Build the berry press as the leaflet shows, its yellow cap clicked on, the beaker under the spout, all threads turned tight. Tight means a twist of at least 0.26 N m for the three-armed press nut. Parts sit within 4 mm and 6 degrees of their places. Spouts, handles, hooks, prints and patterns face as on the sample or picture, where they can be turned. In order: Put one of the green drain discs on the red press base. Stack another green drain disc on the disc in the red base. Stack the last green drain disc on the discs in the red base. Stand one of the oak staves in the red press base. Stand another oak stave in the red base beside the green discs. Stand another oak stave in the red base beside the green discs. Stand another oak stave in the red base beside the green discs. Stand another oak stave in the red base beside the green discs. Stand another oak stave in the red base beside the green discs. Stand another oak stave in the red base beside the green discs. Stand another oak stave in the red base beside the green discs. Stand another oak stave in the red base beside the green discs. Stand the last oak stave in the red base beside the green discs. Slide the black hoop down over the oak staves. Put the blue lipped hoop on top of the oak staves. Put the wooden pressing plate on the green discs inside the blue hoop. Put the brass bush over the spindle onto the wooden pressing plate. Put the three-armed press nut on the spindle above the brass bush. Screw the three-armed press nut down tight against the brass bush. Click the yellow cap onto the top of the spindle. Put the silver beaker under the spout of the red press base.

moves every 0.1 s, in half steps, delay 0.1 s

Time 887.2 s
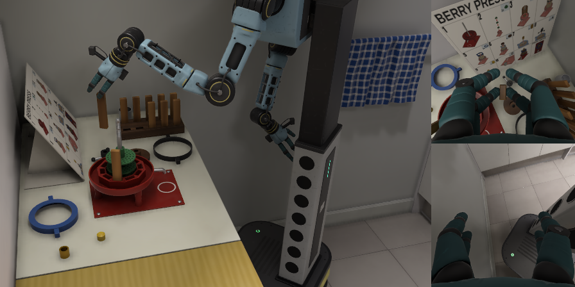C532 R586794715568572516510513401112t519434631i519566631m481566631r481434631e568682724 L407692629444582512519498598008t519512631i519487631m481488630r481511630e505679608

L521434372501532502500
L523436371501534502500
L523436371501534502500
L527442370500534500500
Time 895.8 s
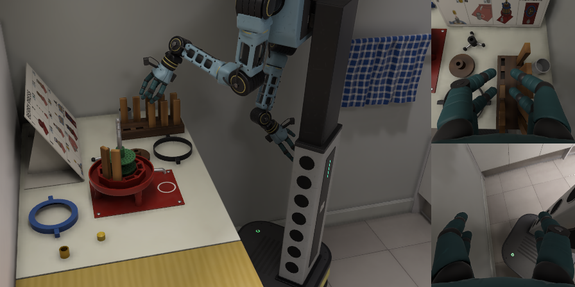C532 R587794715568572516510513401112t519434631i519566631m481566631r481434631e568683724 L441723682445582484472500596022t519519631i519481631m481481631r481519631e528684640

L503516498
hold
hold
hold
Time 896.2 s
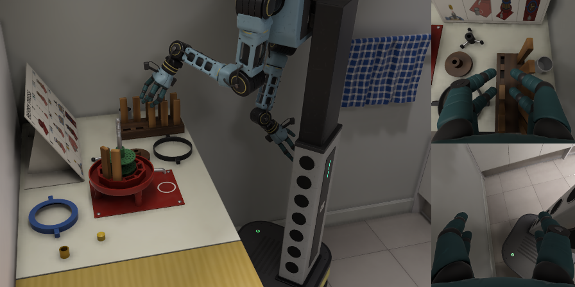C532 R587794715568572516510513401112t519434631i519566631m481566631r481434631e568683724 L441727682445582484472499596022t519519631i519481631m481481631r481519631e528684639

hold
Lt500493500i500506500m500514497r500486496
Lm500515496r500484495
Lm500515495r500485495
Lm500516494r500485494
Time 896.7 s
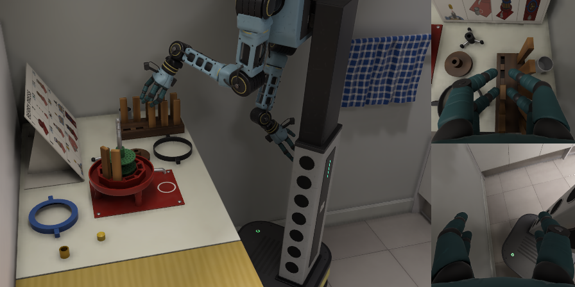C532 R587794715568572516510513401112t519434631i519566631m481566631r481434631e568683724 L441727682445582485472499596016t519516631i519484631m481487630r481513630e528684639

Lm500517492r500484493
hold
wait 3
L502480499
L502460499
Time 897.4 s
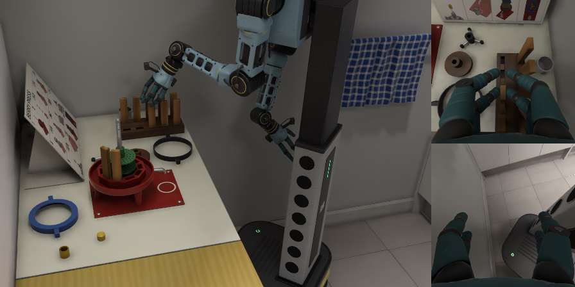C532 R587794715568572516510513401112t519434631i519566631m481566631r481434631e568683724 L441727682445582485472499596009t519512631i519487631m481489630r481512630e528684639

L503430501
L501408497e491498508
L497392485500506500500e487500499
L492390467500514500500
